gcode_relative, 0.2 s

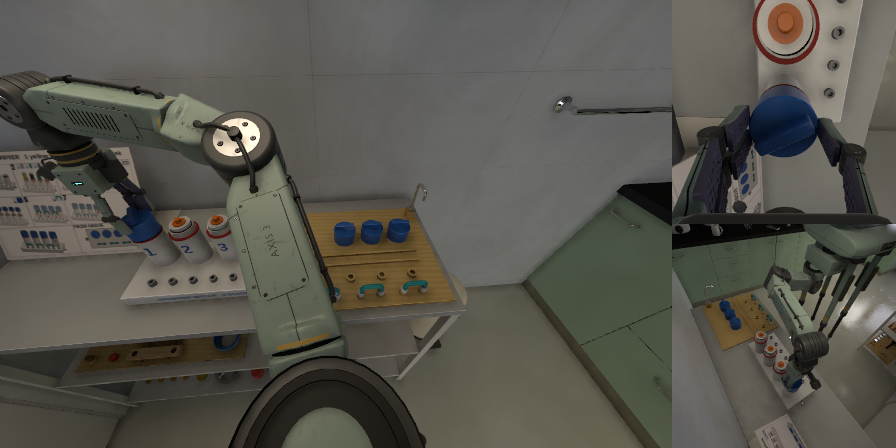R 657 430 192, 0 0 -100, -100 -2 0, 65. Base. Head -5 45. Camera 237 -7 547, 71 -6 -71, -9 -100 0

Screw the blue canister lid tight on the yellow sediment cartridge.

G91 G1 X0.1 Y0.1 Z-0.4 A0.0 B0.0 C-0.6 S56.1
